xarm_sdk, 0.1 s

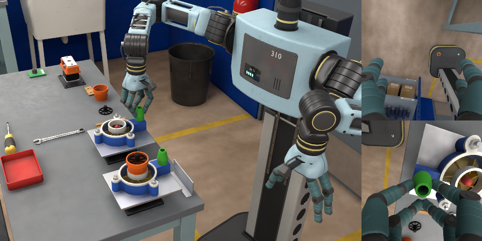R 382 -286 973, 4 1 -100, 100 6 4, 20, tips 18 -17 130, 19 20 130, -19 5 130, -19 -4 131. L 371 334 1045, 0 0 -100, 0 -100 0, 112, tips 19 66 131, 19 -66 131, -19 -66 131, -19 66 131. Base. Camera 1029 686 1682, -55 -64 -54, -77 64 3
right.set_servo_cartesian([382.3, -285.7, 972.6, 177.7, -0.6, 93.4])
right.set_gripper_position(154)
right.move_thumb(18.5, -16.7, 129.8)
right.move_index(18.6, 19.7, 130.0)
right.move_middle(-18.6, 5.2, 130.4)
right.move_ring(-18.6, -3.9, 130.6)
left.set_servo_cartesian([371.4, 333.7, 1045.5, 179.9, 0.1, 0.1])
left.set_gripper_position(850)
left.move_thumb(18.6, 66.1, 131.0)
left.move_index(18.6, -66.1, 131.0)
left.move_middle(-18.6, -66.1, 131.0)
left.move_ring(-18.6, 66.1, 131.0)
base.move(0.0, 0.0, 0.0)

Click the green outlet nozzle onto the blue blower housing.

right.set_servo_cartesian([381.6, -286.2, 968.8, 177.9, -0.4, 93.4])
right.set_gripper_position(44)
right.move_thumb(18.5, 9.9, 116.4)
right.move_index(18.6, -22.3, 101.0)
right.move_middle(-18.6, -34.1, 96.7)
right.move_ring(-18.6, 34.8, 95.7)
left.set_servo_cartesian([371.7, 333.4, 1045.6, 179.9, 0.2, 0.1])
base.move(0.1, -0.1, 0.0)
